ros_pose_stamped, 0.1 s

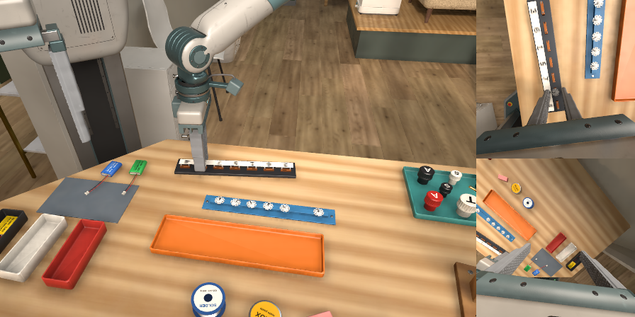R 674 -102 279, 0 0 -100, 0 -100 0, 128. L 505 176 30, 0 0 -100, 86 -50 0, 30. Camera 1090 -11 520, -70 34 -62, 44 90 -1
right_pose: {position: {x: 0.6744, y: -0.1017, z: 0.2790}, orientation: {x: 1.000, y: 0.000, z: -0.001, w: 0.001}}
right_gripper: {position: 0.1280}
left_pose: {position: {x: 0.5048, y: 0.1757, z: 0.0302}, orientation: {x: -0.867, y: -0.499, z: 0.000, w: 0.002}}
left_gripper: {position: 0.0300}

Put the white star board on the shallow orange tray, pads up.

right_pose: {position: {x: 0.6742, y: -0.1017, z: 0.2791}, orientation: {x: 1.000, y: 0.000, z: -0.001, w: 0.001}}
left_pose: {position: {x: 0.5047, y: 0.1762, z: 0.0233}, orientation: {x: -0.866, y: -0.499, z: -0.001, w: 0.001}}
